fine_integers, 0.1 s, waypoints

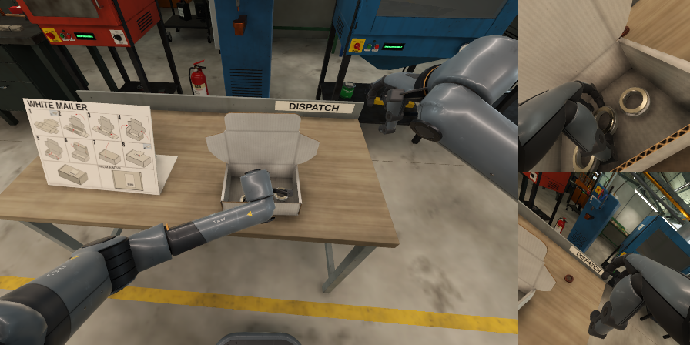R 562 -274 1151, 21 0 -98, 98 -1 21, 40, tips 17 8 116, 27 84 118, 6 44 75, -13 40 67. L 581 -13 809, 0 0 -100, -100 3 0, 31, tips 17 -14 111, 27 -77 110, 6 -45 63, -14 -43 56. Base. Head 0 50. Camera 128 0 1464, 64 0 -77, 0 -100 0
56208,-27439,115120,21221,21007,2237,3963,1732,796,11620,2718,8442,11794,560,4376,7453,-1311,4035,6669,58098,-1297,80938,-21899,22481,-60,3054,1682,-1393,11060,2671,-7696,10969,560,-4498,6345,-1356,-4280,5616,0,0,0,17,8723

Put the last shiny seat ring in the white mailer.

56202,-27361,115058,21229,21010,2225,3951,1737,776,11617,2690,8456,11805,560,4448,7381,-1327,3997,6615,58053,-1283,80718,-21896,22478,-88,1585,1731,-1541,11111,2671,-7547,11020,560,-4499,6336,-1340,-4238,5659,0,0,-4,51,8721
